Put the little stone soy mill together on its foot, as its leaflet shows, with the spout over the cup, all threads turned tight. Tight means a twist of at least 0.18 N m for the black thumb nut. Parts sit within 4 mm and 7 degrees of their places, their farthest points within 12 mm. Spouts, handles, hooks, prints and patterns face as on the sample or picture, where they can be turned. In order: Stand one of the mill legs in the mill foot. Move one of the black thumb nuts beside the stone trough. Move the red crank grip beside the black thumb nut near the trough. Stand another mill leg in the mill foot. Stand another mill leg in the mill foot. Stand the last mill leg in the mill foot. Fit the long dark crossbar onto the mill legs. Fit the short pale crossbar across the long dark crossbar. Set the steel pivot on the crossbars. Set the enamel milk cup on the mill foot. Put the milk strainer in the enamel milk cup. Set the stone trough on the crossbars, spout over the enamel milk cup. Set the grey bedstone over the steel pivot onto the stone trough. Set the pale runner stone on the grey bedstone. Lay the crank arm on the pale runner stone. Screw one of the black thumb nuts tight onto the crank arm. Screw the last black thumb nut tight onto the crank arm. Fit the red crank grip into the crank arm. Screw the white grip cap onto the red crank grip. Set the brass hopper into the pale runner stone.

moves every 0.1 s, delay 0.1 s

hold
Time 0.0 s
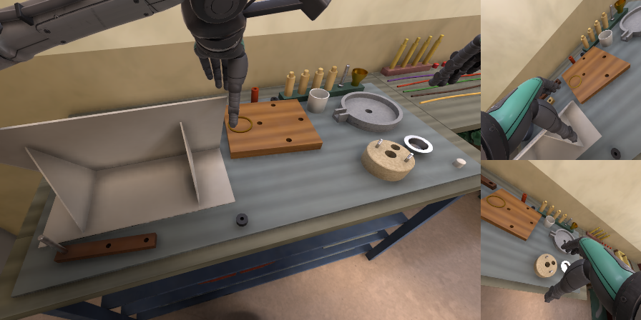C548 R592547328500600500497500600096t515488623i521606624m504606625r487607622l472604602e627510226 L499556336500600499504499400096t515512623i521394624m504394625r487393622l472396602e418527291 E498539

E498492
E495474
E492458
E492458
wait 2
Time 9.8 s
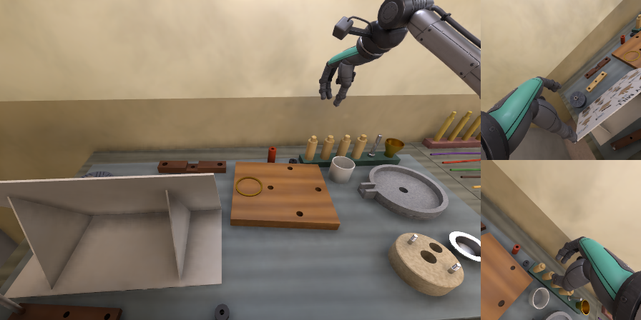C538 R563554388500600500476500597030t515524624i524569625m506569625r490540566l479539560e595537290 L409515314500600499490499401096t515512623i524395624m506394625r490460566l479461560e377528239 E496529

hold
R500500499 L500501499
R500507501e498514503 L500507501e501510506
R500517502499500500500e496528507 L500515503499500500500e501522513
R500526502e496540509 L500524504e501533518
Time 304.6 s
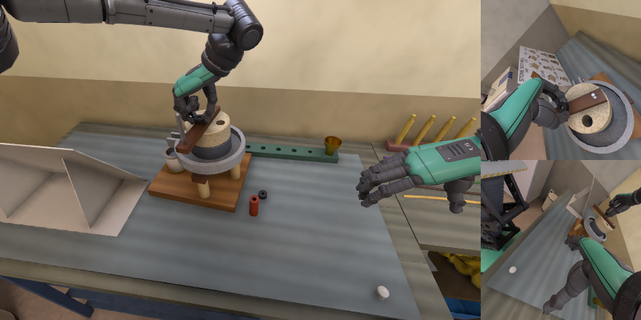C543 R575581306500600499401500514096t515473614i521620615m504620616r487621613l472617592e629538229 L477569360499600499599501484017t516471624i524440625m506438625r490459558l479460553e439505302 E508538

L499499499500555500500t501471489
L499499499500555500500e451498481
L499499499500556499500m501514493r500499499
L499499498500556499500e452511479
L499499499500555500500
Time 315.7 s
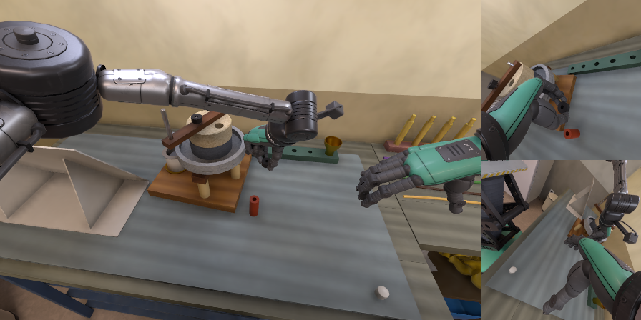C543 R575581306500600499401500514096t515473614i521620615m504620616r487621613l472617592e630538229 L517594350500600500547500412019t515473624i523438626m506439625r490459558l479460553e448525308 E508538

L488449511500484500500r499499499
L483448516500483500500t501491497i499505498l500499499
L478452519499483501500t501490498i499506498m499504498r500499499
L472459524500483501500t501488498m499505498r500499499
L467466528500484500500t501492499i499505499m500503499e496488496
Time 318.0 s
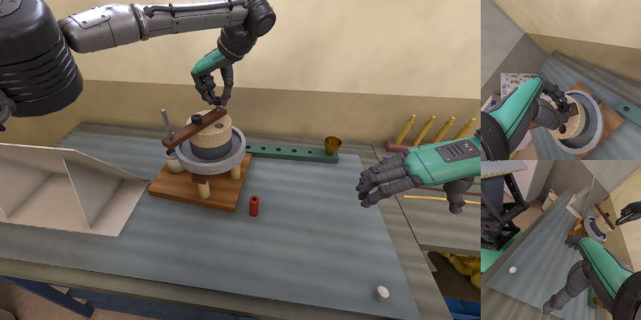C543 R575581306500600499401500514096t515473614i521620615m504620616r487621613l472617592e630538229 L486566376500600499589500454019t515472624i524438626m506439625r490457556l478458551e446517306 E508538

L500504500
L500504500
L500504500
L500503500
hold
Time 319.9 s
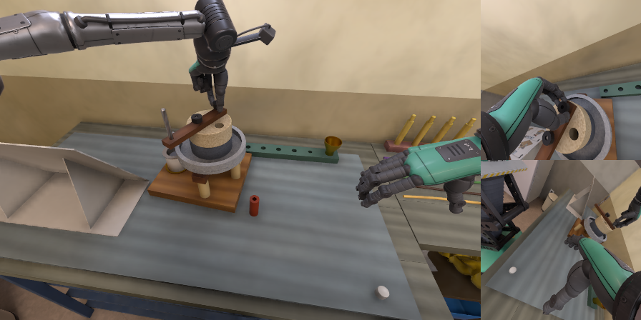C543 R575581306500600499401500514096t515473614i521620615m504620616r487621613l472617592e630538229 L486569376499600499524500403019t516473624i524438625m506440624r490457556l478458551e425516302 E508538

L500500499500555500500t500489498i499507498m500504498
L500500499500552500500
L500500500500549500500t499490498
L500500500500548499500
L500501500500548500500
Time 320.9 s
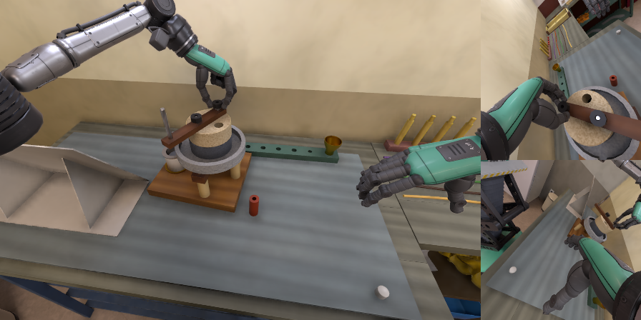C543 R575580306500600499401500514096t515473614i521620615m504620616r487621613l472617592e629538229 L487568376500600500400500502019t516472624i524437626m505439624r490457556l478458551e425531305 E508538

L499500499500515501500t499502500i500499500m500498500
L499499499500498501500t499503500i500498500m500498500
L498498499500482501500t499503500i500498500m500497500e471498494
L498498500500468500500t500503500i500496500m500496500
L499498500500456500500
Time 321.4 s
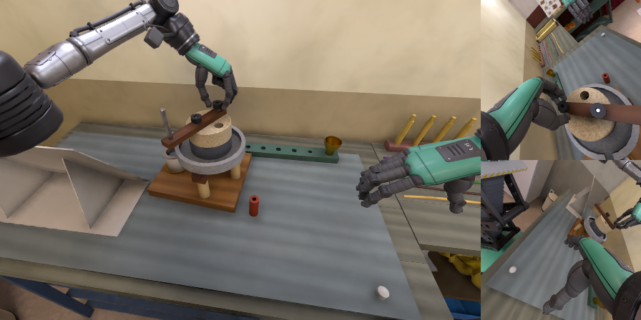C543 R575581306500600499401500514096t515473614i521620615m504620616r487621613l472617592e629538229 L486568376499600500400499510025t516475625i525434626m505436625r490457556l478458551e430530306 E508538

L500499499500449499500t500501500m500497500r500500501l500500501e455489482
L501498499501448499500r500500503l501502503
L501499499501449499500t500499500i499499500m501498501r500501504l500501503
L501498499501451499500r500502507l500502505
L501499499500452499500r500501504l500501503
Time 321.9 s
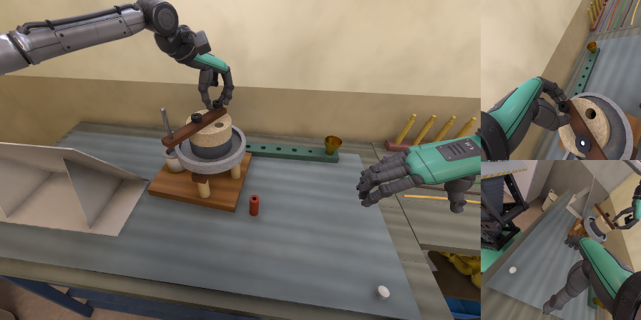C543 R575580306500600499401500514096t515473614i521620615m504620616r487621613l472617592e630538229 L486568376499600500435499424030t516476625i524431626m506432625r490458559l478460554e412524298 E508538

L501499500500450499500m500499500r499499503e515478503
L501500500500446500500r500500502l501500502
L501499500500444501500r500501503
L500501500500444501500
L500499501500445500500i500501499l500500502e549492513
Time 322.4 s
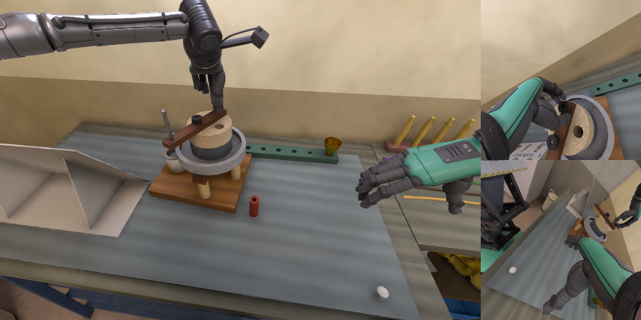C543 R575581306500600499401500514096t515473614i521620615m504620616r487621613l472617592e630538230 L486568376500600500523500403030t516476625i524430626m506431625r490459565l479461558e420516301 E508538

L500500500500444500500t499497500i500505499m500502500r500500501
L500500500500444501500t499494500i500506500m500505500
L501501499499445501500t500497500m500505500
L501501498499452500500t501499500i500505500m500505500
L501501498499462500500i500506500m500505500
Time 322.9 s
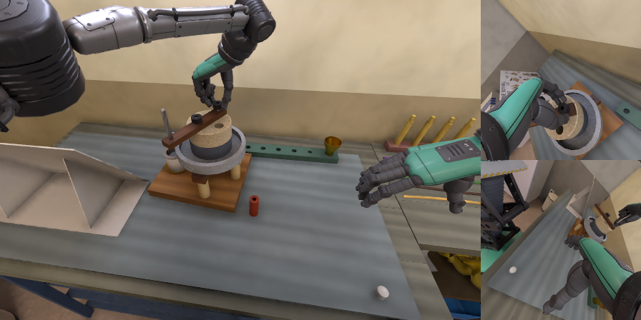C543 R575581306500600499401500514096t515473614i521620615m504620616r487621613l472617592e629538230 L486568376500600501594501465024t513474625i524436626m506435625r490460566l479461560e447516306 E508538

L500501499499478500500i500506500m500505500
L500501498499492500500t501497499i500501499m500501499
Lt501492499i499502499m500502499r500500499l500500499
Lt501488497i499503498m500504498r500500497l500500497
Lt501487497i499505499m500506498l501500497
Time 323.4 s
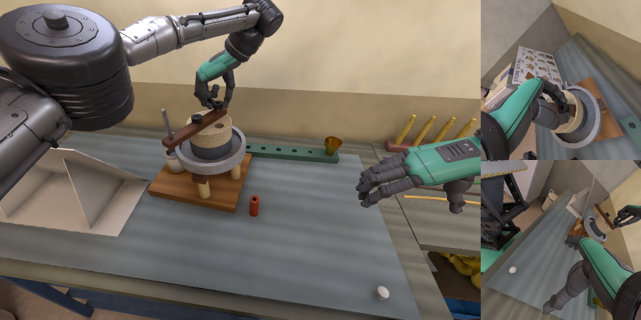C543 R575581306500600499401500514096t515473614i521620615m504620616r487621613l472617592e630538229 L486568376500600500600500491020t515473625i524439625m506437626r490460566l478461559e460521306 E508538

Lt500488497i499506498r500500497
Lt500489497r500500497l501499498
Ll501500498
L500500499500501500500r500500497l500500498
L500499499500512500500r500500497l500500498e484491501
L500499500500525500500
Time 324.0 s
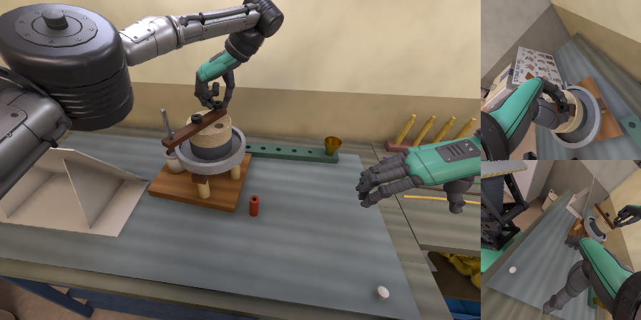C543 R575581306500600499401500514096t515473614i521620615m504620616r487621613l472617592e630538229 L486568376499600500599501489019t515472624i524439625m507437626r490460561l479460555e460521306 E508538

L500499500500539500500r500499497l500499498
L500499500499549500500e446485495
L500499499499554500500
L500499499500555500500t499489497r499499499l500499498
L500498499500555499500e448498487
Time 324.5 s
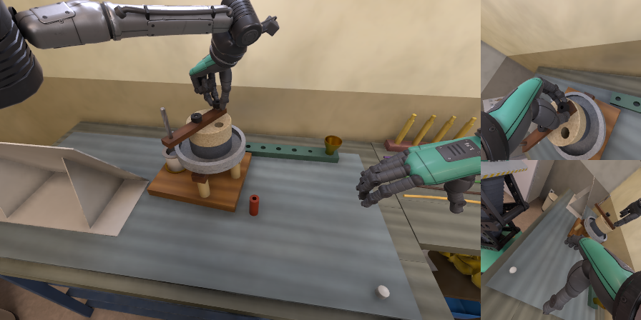C543 R575580306500600499401500514096t515473614i521620615m504620616r487621613l472617592e630538229 L486568376499600499561500421019t516472624i524439625m507437626r490459557l479459552e437514304 E508538

L499498499499555499500
L499499499500555500500r500499499
L499499499500555500500
L499499500500552499500e476516493
L498499500500549499500
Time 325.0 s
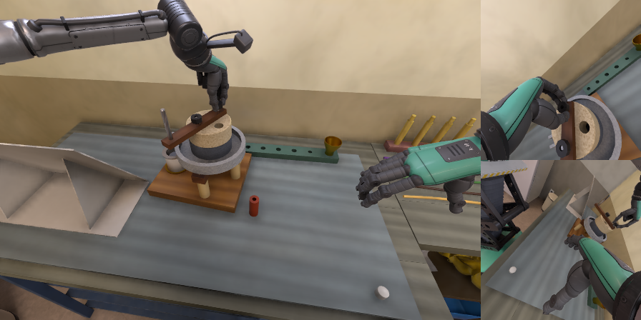C543 R575581306500600499401500514096t515473614i521620615m504620616r487621613l472617592e630538229 L487568376498600499476499403019t516471624i524439625m507437626r490458556l478458551e414518298 E508538

L498499500500548499500
L498499501499548500500
L498499501499549500500e521524514
L499499501499551500500t498490497m499507497r500499500
L500499501499550499500t498494499i499504499m500504498
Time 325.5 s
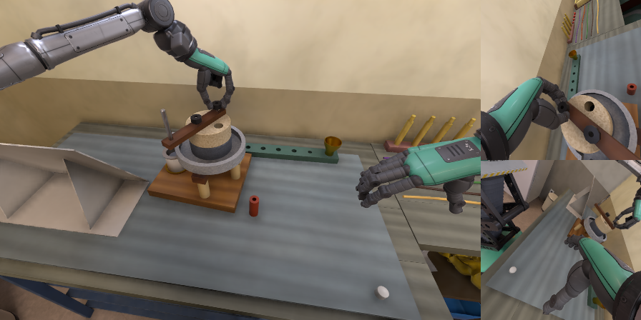C543 R575581306500600499401500514096t515473614i521620615m504620616r487621613l472617592e630538229 L486568376498600500406499465019t516471624i524439625m507437626r490458556l478458551e415528301 E508538

L500499500499544499500t500499500i500501500m500501500r500500499
L500500500499532499500t500501500i500499500m500499500r500501500
L500500500499516500500t500501500i500499500m500498500
L500500499499500501500t499502500i500498500m500497500
L500500499499483500500t499502500i500497500m500496500
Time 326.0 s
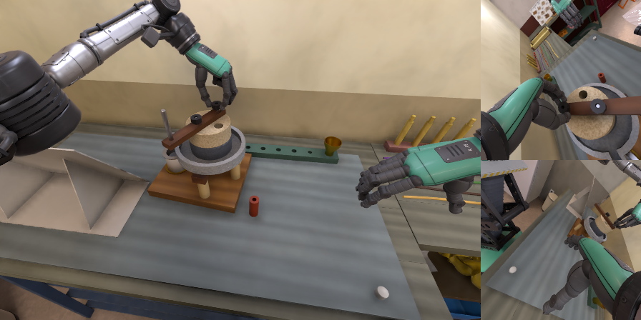C543 R575581306500600499401500514096t515473614i521620615m504620616r487621613l472617592e629538229 L486568376500600500402500520023t517474625i524437626m506436626r490458556l478458551e436531307 E508538

L499500499500469500500t499504500i500494500m500495500r500501502l500501502e455500489
L499499499500456500500r500501504l500502505
L500499499500449499500t499501500l500501504
L501499499500448499500t499499500r500501506l500501503e466487483
L501499499501449499500l501502503
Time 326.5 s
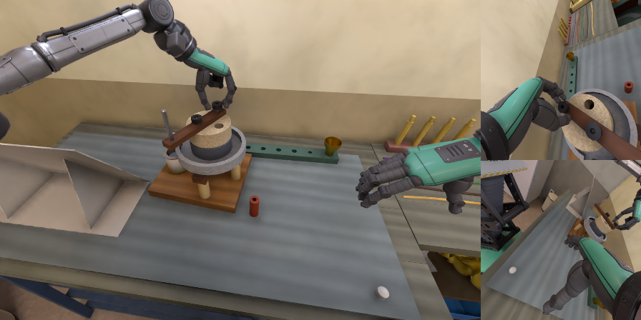C543 R575581306500600499401500514096t515473614i521620615m504620616r487621613l472617592e630538229 L486568376499600500408498462032t516477625i524431626m506430626r490459560l478460554e417530301 E508538

L501499499501451499500r500500504l501502503
L501499499500451499500r500500502
L501499500500449499500r500500502l500500502e514481504
L501500500500446500500
L501499500500445500500l500499501e535483512
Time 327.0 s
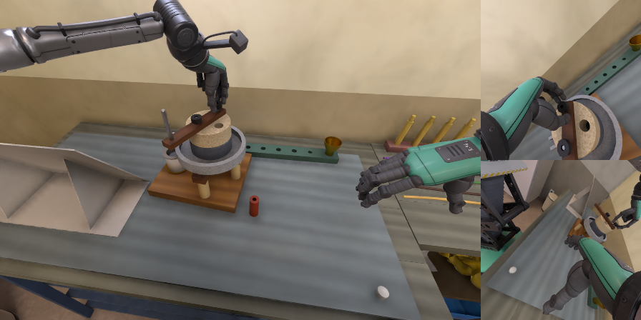C543 R575581306500600499401500514096t515473614i521620615m504620616r487621613l472617592e630538229 L486568376500600500482500402031t515476625i524431626m506430626r490460565l479462558e413521298 E508538

L501501500500444500500l500499501
L501499501500444501500
L500500500499444501500t500497500i499503500m500503500e555500513
L500501499499444500500t500494500i499507500m500506500
L500501499499444500500t500494500
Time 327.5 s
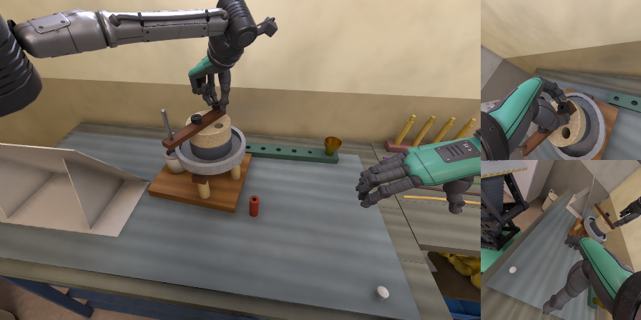C543 R575581306500600499401500514096t515473614i521620615m504620616r487621613l472617592e630538229 L486568376500600500566500425030t515476625i524431626m506431626r490460566l478461560e434516305 E508538

L501500498499451501500t500494500i500507500m500506500e559512502
L501501498499460501500t501499499i500507499m500506499
L501500498499476500500t501496499i500503499m500502499
L501501498499490500500t501492497i499504498m500504497r500500499l501500499
Lt501487497i499504498m499506497r500500497l501500497
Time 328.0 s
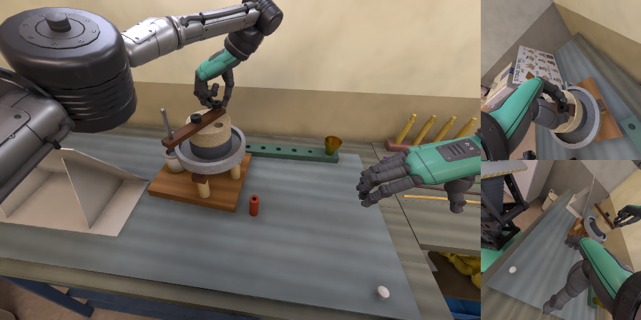C543 R575580306500600499401500514096t515473614i521620615m504620616r487621613l472617592e629538229 L486568376500600500600500494020t514472625i524438626m507436626r490460566l478461560e460522306 E508538

Lt501487497i499505498
Lt501488497r500500497
Lt501489497i499506498r500500497l501500497
Lm500507497
Lr500500497
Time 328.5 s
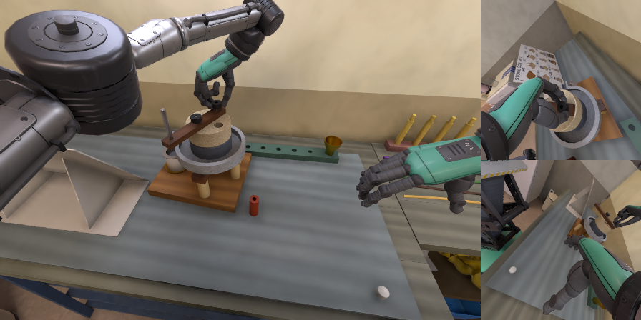C543 R575580306500600499401500514096t515473614i521620615m504620616r487621613l472617592e630538229 L486568376499600500600501494018t515470624i524438625m506436625r490460562l479461556e462522306 E508538

L500500498500501500500r500500497l500500498
L500500498499511500500
L500499499499525500500
L499499499499539499500t500489497r499499498l500499498e450483501
L498499500499549499500t499491498i499505499m500506498
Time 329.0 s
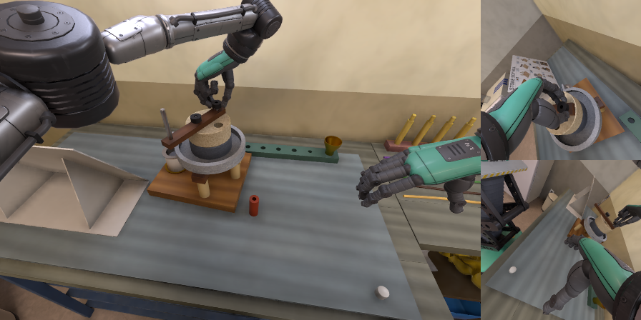C543 R575580306500600499401500514096t515473614i521620615m504620616r487621613l472617592e629538229 L486568376499600500596501471018t516470624i524438625m506436625r491460558l479461553e455520306 E508538

L498499500500554500500t499492498m500505499
L499499499500556500500t499490498r500498499l500499499
L499499499500556500500t499488497m500505498e446500487
L498499500499556500500i499506498
L498499500499555500500r500499499l500499500
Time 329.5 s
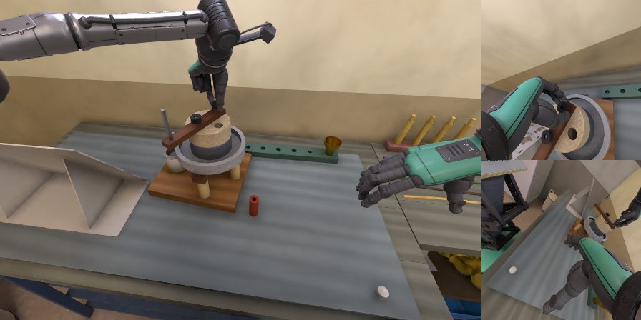C543 R575581306499600499401500514096t515473614i521620615m504620616r487621613l472617592e629538229 L486568376499600500539500408019t516471625i524438626m506437626r490458556l478459551e426516303 E508538

L498499500500555499500t498488497e465513488
L498499500500553499500
L498499501500551499500
L498499502500549499500
L497499502500548499500
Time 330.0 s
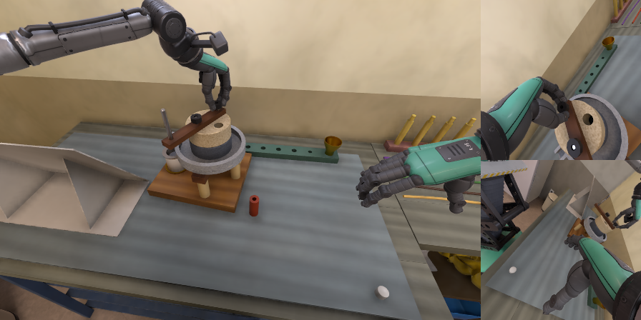C543 R575580306500600499401500514096t515473614i521620615m504620616r487621613l472617592e630538229 L486568376499600499438498421019t515471625i524438625m507436625r490457556l478458551e411523298 E508538

L498499502500549499500
L498500503500551500500e532511515
L498500502500551500500t499493498i499504499m500504498
L499500502499545499500t499498500i500501500m500501500
L500500502499534499500t500501500i500499500m500499500
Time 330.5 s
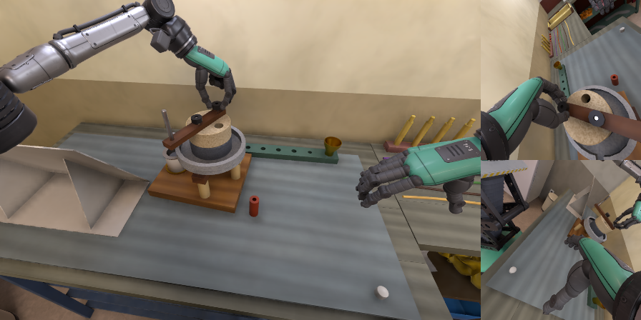C543 R575581306500600499401500514096t515473614i521620615m504620616r487621613l472617592e630538230 L486568376499600500400499498019t515470625i524438626m507435625r490457556l478458551e423531304 E508538

L500500501499518500500t499502500m500499500
L499500500500502500500t499502500i500499500m500498500
L499500500500485500500t499502500i500498500m500497500
L499500500500470500500t499504500i499494500m500496500r500501502l500501501e456500490
L499500500500457500500t499503499i499494499r500502506l501503503
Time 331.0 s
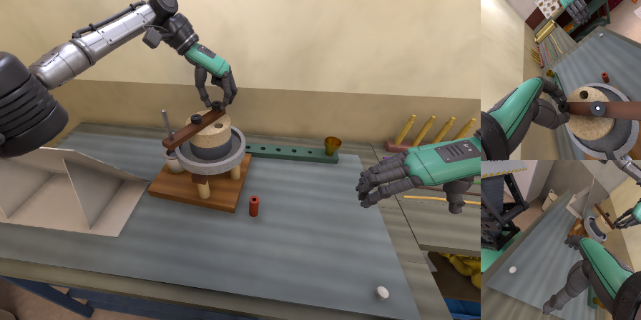C543 R575581306500600499401500514096t515473614i521620615m504620616r487621613l472617592e629538229 L486568376499600500400499506025t515474625i525435626m507433626r490457556l478458551e432531307 E508538

L499499499500449499500i499497500r500502506l500501504
L500498499501449499500m499500500r500503504l500501503
L501499498501451499500i500501500r500500504l500499504e477482486
L502499499500452499500l501501504
L502499499500451499500t500499501r500499504l501501504
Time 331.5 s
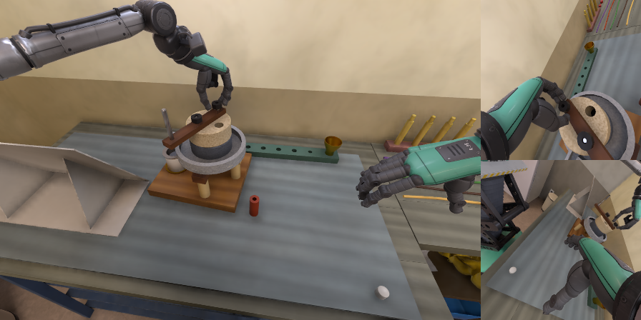C543 R575580306500600499401500514096t515473614i521620615m504620616r487621613l472617592e630538229 L485568376499600500431499427031t515476624i524431626m506431626r490460563l478460556e412526299 E508538

L501500500500449499500r500500502e511479501
L501500500500447500500t500499500
L501499500500445500500
L501499500500443500500
L500500501500443500500e548493514
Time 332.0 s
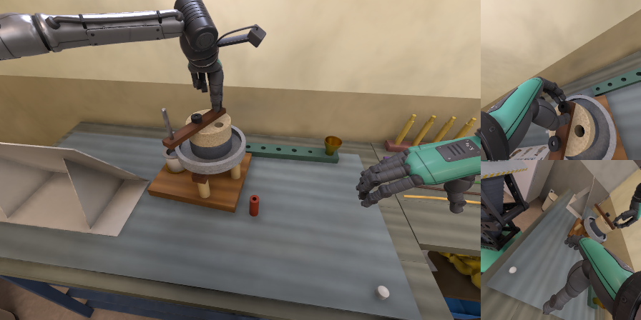C543 R575580306500600499401500514096t515473614i521620615m504620616r487621613l472617592e630538229 L486568376500600499509499400030t515475624i524431625m506431626r490460566l479461559e419516300 E508538

L500500500500444501500m500501500
L500500499500444501500t500496500i500505500m500506500
L501501499499443501500t501500500e563510507
L501501499499449500500t500501500i500505500m500506500
L501501499499458500500i500505500m500506500
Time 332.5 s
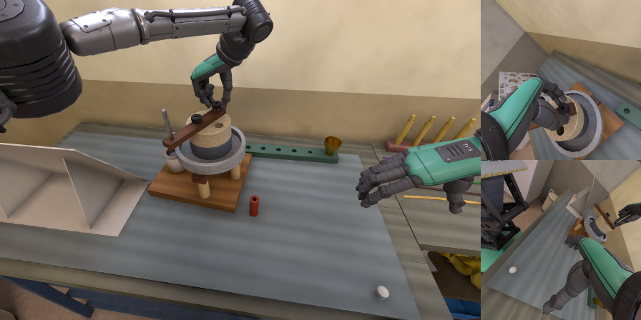C543 R575581306500600499401500514096t515473614i521620615m504620616r487621613l472617592e630538229 L485568377500600501593501463025t515475624i524435625m506436626r490460566l479461559e446517306 E508538

L501501498499473500500i500505500m500506500
L501500497499488500500i500505500m500501499
L501500498i500506500
Lt501496500i500502499m500504498
Lt501492499i499503498m500507498r500500499l500500499
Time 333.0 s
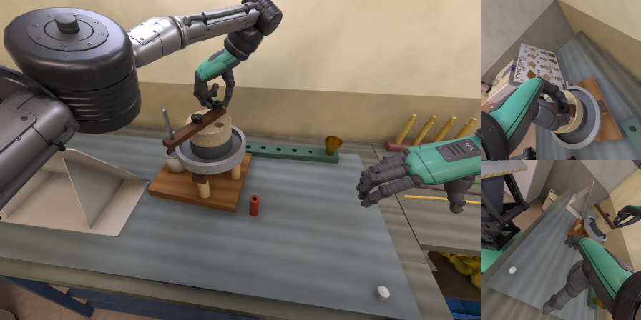C543 R575580306500600499401500514096t515473614i521620615m504620616r487621613l472617592e630538229 L486568376500600500600500496022t515476624i524440626m506438626r490460566l479461559e462522306 E508538

Lt501488498i498505498m500509498r500500497l500500497
Li498506498m500508497l501500497
L501500499r500500497
Lr500500497l501499498
L501500499500509500500m499508497l500500498
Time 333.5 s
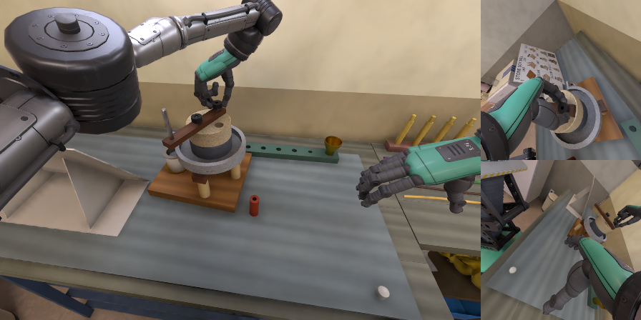C543 R575580306500600499401500514096t515473614i521620615m504620616r487621613l472617592e630538229 L486568376499600500600501496019t515473624i524440625m507439626r490460563l479461556e462522306 E508538

L501500500500522500500r500500497l500500498
L501500500500536500500r500500497l500500498e454483501
L501500500499548500500
L501499499499554500500t499494499i500504499m500506498r499499498l500499498
L501499499499555499500t498494498e442493490
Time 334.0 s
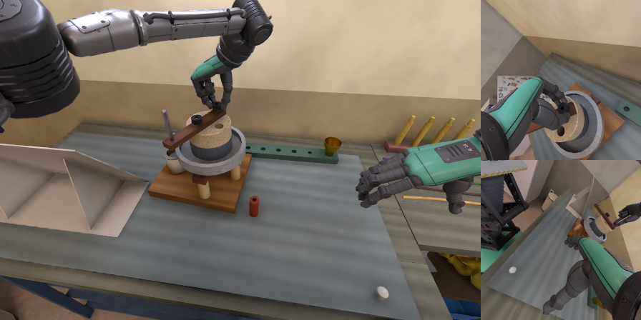C543 R575581306500600499401500514096t515473614i521620615m504620616r487621613l472617592e630538229 L486569377499600500587501450019t516474624i523440625m506440626r491460559l479461553e445517306 E508538

L501499499500556499500t498493498r500499498
L500499499500556500500t498491497i499505498m500507497r500499499l500499499e450503486
L500499498500556500500t498490497r500499499
L499500498500555500500r500499499l500499499
L498499499500553499500m500508497r500499499
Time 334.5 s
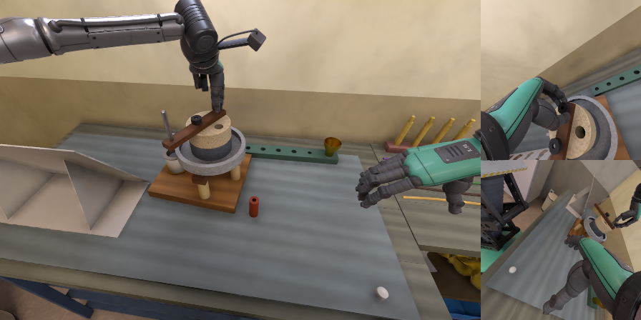C543 R575581306500600499401500514096t515473614i521620615m504620616r487621613l472617592e630538229 L486569376499600499494499400019t516473624i524440625m506439626r490458557l478459551e419517300 E508538

L498499500500551499500t498491498r500499499
L498499501499549499500e495515500
L497499501499548500500
L498499501500549500500e517523513
L498500501499551500500
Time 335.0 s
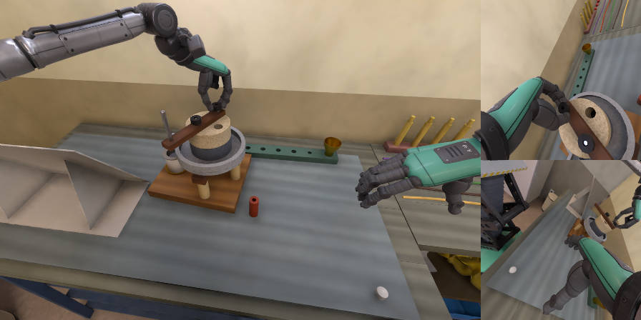C543 R575581306500600499401500514096t515473614i521620615m504620616r487621613l472617592e629538229 L486569376498600500418499443019t516474624i524440625m506439626r490458556l478459551e412526299 E508538

L497500502499552499500t498493498i499504499m500506497
L497500502499547499500t499498499i500501499m500502499
L498500501499537500500t499500500i500499500m500499500
L499500500499521500500t499501500i500499500m500499500
L499500499499505500500t500502500i499500500m500498500
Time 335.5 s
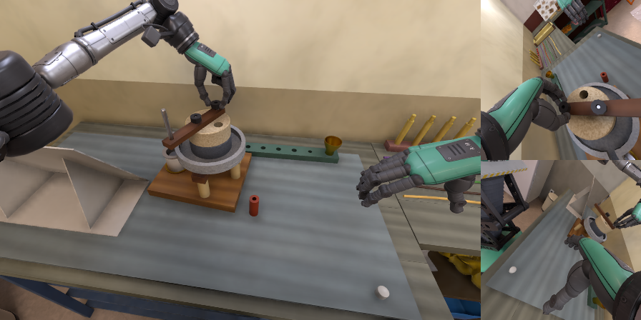C543 R575580306500600499401500514096t515473614i521620615m504620616r487621613l472617592e629538229 L486568377500600501402500519022t516474624i525437626m507439626r490458556l478459551e433531307 E508538

L498500499499487500500t500503500i500499500m500497500
L498500499500473500500t500505500i500495500m500494500r500501501l500501501e458502492
L499500499500459500500t499502500i500493499m500493499r500503503l501502503
L500499499500450500500t499500500i499493499r500502506l500502505
L501499499500448499500t499497501i499497500e461490482
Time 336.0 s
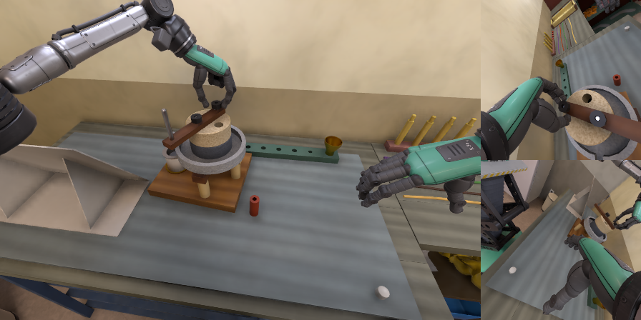C543 R575580306500600499401500514096t515473614i521620615m504620616r487621613l472617592e630538229 L486568377498600500403498477032t516478624i524432625m507432626r490460558l479460553e423531304 E508538

L501499499501450499500t500498500r500500503l500500502
L501499499501452499500i500501500r500500502l501500502
L502499499500452499500i500501500m500501500r500500502e497481495
L501499500500450499500r500500502
L501499500500447500500r500500502l500500502
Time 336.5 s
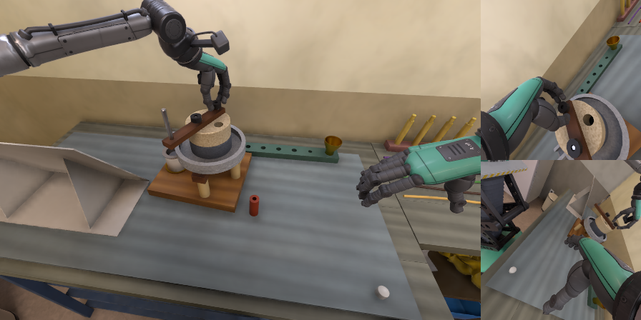C543 R575580306500600499401500514096t515473614i521620615m504620616r487621613l472617592e630538229 L486568376499600499458499409031t515476624i523430625m507430625r490460563l479461557e411524298 E508538

L501500500500445500500r500500502e530485511
L501500500500444500500l500500502
L500499501500443501500r500500501e548491514
L500501500500443501500
L500500500500443501500t500496500i500505500m500505500
